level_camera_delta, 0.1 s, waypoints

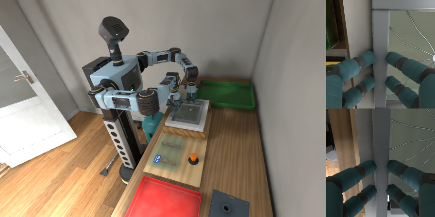R 10 628 809, 0 100 0, 94 0 -34, 11, tips 18 -12 130, 19 15 131, -19 15 131, -19 -13 130. L 138 649 906, 0 100 0, -34 0 -94, 11, tips 19 14 130, 19 -14 130, -19 -14 130, -19 14 131. Base. Camera 756, -7 61 79, 99 11 0

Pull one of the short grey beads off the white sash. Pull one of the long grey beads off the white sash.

R483511506500500501490t500524487i500464478m500465478r500533479 L500501500500499500489t500477488i500534480m500532480r500466479 B499500500
